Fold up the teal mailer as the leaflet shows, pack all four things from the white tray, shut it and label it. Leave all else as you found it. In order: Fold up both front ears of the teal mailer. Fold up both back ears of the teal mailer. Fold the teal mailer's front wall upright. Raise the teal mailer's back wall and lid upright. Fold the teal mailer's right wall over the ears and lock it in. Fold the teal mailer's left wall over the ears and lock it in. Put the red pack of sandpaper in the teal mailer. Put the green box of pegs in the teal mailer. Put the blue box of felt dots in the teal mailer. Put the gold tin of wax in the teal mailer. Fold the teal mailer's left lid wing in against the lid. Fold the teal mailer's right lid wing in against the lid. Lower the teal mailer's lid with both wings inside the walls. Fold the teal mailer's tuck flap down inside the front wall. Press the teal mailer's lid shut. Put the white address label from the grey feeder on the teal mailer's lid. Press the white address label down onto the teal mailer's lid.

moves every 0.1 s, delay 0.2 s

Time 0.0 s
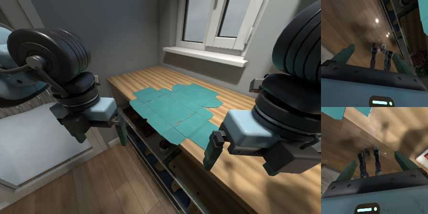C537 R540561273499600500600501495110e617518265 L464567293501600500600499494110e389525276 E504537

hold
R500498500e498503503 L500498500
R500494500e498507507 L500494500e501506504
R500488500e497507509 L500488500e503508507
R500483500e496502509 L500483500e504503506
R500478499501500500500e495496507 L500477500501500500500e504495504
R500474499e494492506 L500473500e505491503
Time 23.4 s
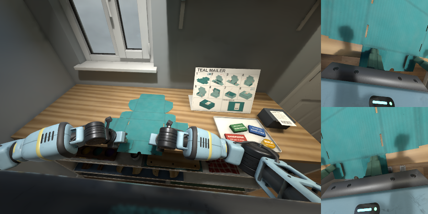C543 R498641322479589540596526494000e584598286 L456641325526590536597475493000e373580268 E505543

R515504498 L516503498
R507504499 L508503498
hold
hold
R513488500499500497500 L487489501500500502500
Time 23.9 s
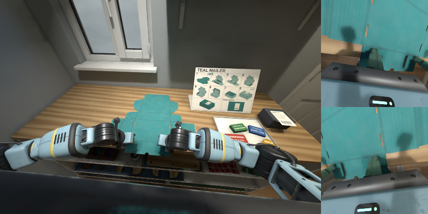C543 R507641321478589540596526494000e594597283 L464641324526590536597475494000e379586274 E505543

R526473500499500494500 L472476505501500504500
R535470506500501494500 L463472512501500505500
R538481513500501494500 L462480518501501506500e485474493
R536492524500500493500 L467490529501500507500
R531499535500500493500e510483503 L474498539501500506500
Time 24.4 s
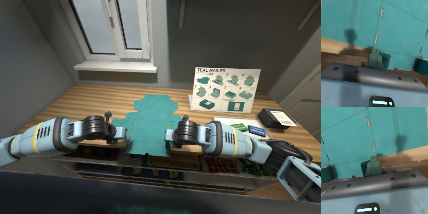C543 R518631323485591540598519493000e600592284 L452632327520591537598481493000e374578271 E505543

R525504541500501494500e502486506 L482503545501500506500
R520505542500501494500 L487506546501500506500
R518506542500500494500 L489508546501500506500
R518504543501500494500 L489506547502500507500
R520505543501500495500 L489506547502500506500
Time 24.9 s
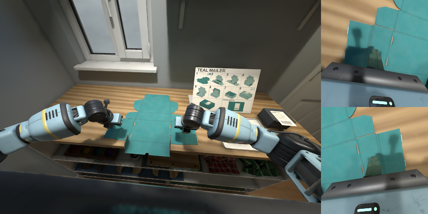C543 R532632342497592540599507493000e604584286 L440632349510592539599492493000e376575276 E505543

R518507542501500496500 L489508545501500504500
R517514538e488496508 L490514540501500502500
R513519530 L492520533
R507521517 L496522519
R501518505 L500519506
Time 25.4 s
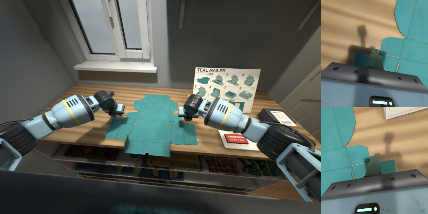C543 R542637365503591540600500493000e598581290 L434637373504592540600500492000e387578287 E505543

R500511500 L501511500
R499504499 L501504499
hold
hold
hold
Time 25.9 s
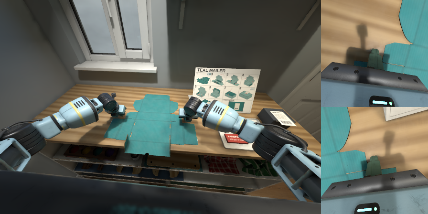C543 R542643368503591541600500493000e595584291 L434643376503591541600500492000e391581289 E505543

hold
R500502500
R500503500
R500504500
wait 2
R491502501 L510502498e504498504
R483501501 L518501497
R483501501 L518500498
R493501501
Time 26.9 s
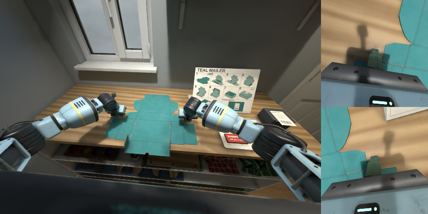C543 R542643368503591541600500492000e594584291 L434643376503591541600500493000e391581290 E505543

hold
hold
L503493501500500495500
L503486500499500491500
L505481500499501488500
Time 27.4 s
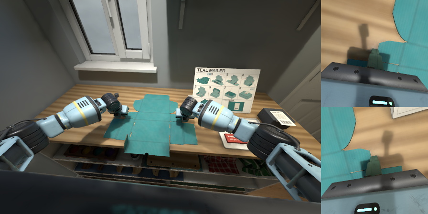C543 R538643368504591541600499492000e591584292 L438643376502591541600501493000e392581291 E505543

L508479500499501487500
L512480499499500487500
L515483498499500488500
L520490498499500492500
L525497498
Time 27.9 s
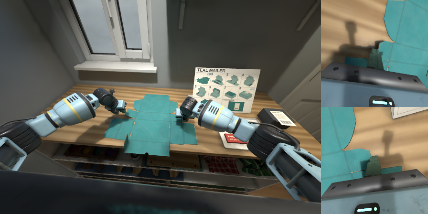C543 R538643368504591541600499492000e591584292 L441633376521590540598481493000e388579288 E505543

L531502497
L531503498
L530507498
L529511497e515505509
L525516497
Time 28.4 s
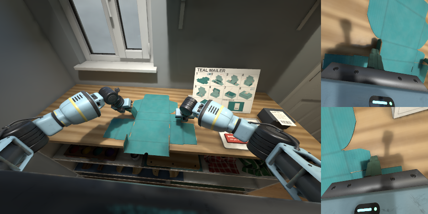C543 R537643368503591541600500493000e591584292 L454631374527588539596474493000e393581291 E505543

L520518498
L512519499
L506516500
R498501500 L501510500
R497501501
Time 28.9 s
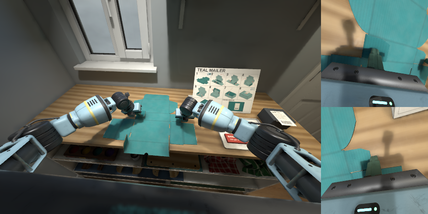C543 R537643368503591541600500493000e591584292 L466639373527588539596474493000e400584294 E505543

hold
L500503500
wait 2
R497501501
R496501501
R495501501
hold
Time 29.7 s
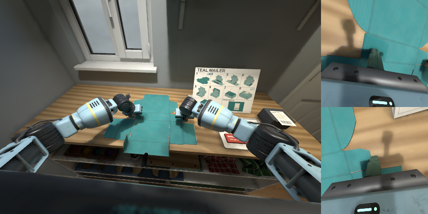C543 R537643368504591541600499492000e591584292 L467641373527588539596474493000e401585294 E505543

hold
R496494500500500505500
R496486500501500509500
R494480501501500512500
R491480501501499514500
R488480502502499514500
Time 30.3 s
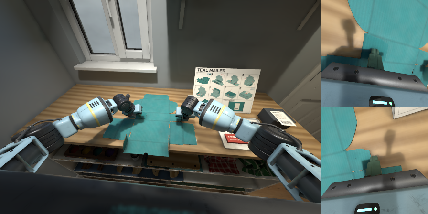C543 R537640368499591541600505492000e593584291 L466641373526588539596474493000e401585294 E505543

R485483502501500512500
R479489502501500507500e495497503
R474497502
R469502503
R470503504
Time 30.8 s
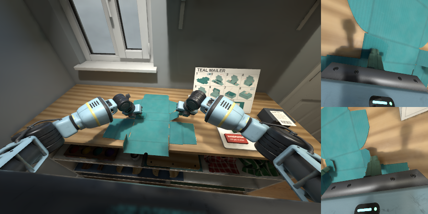C543 R531631369481588542597525492000e596583291 L466641374526588539596475493000e401585294 E505543

R470506504
R470512503
R474518503
R480517503
R488518502
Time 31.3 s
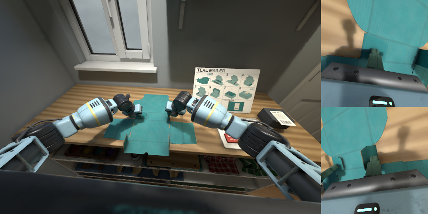C543 R515634370480588542596525493000e583584295 L466641374526588539596474493000e401585294 E505543

R495516501
R498510501
hold
hold
hold
